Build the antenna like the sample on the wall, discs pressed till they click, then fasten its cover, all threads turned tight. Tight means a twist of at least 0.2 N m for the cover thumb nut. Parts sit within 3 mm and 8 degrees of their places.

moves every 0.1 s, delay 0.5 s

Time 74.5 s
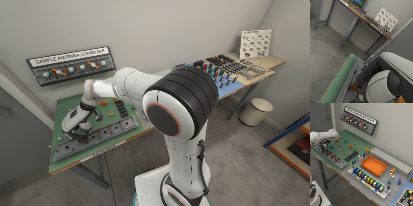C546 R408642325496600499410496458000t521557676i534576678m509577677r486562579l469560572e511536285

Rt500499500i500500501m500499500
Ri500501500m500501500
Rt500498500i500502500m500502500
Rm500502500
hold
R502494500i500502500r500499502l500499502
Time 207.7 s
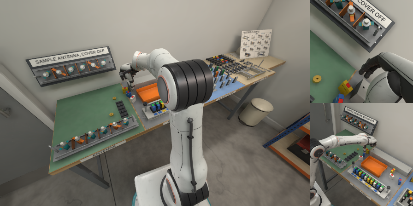C546 R453627430488598515442481579100t521506677i534627678m509627678r486557594l469556585e516541303

R543506539502505501500
R537512533503504500500
R522518520502503500500
R506520506
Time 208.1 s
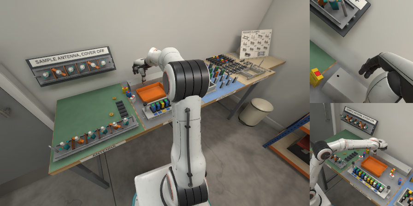C546 R476627452488597519450477583100t521506677i534627678m509627678r486557594l469556585e521547317

R499513499
hold
hold
hold
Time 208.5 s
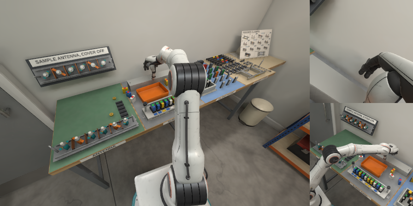C546 R494631468488597522455475586100t521506677i534627678m509627678r486557594l469556585e525554327

hold
hold
R499499499
R499498498
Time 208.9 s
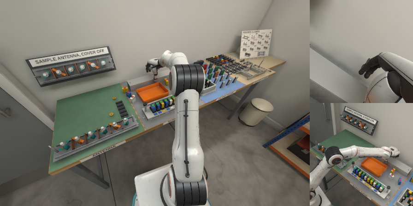C546 R494636468488597523456474586100t521506677i534627678m509627678r486557594l469556585e525555328

hold
hold
R500500499
hold
R499499499498500499500
